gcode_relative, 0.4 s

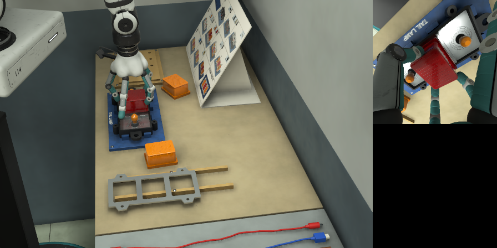R 308 280 86, -3 7 -100, 93 37 0, 80, tips 0 -43 149, 112 -36 130, 30 41 149, -29 41 148, -112 -36 130. Base. Camera 802 -985 901, -21 80 -57, 97 23 -3

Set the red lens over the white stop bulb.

G91 G1 X-0.6 Y0.0 Z-5.9 A0.7 B0.8 C0.0 S64.7
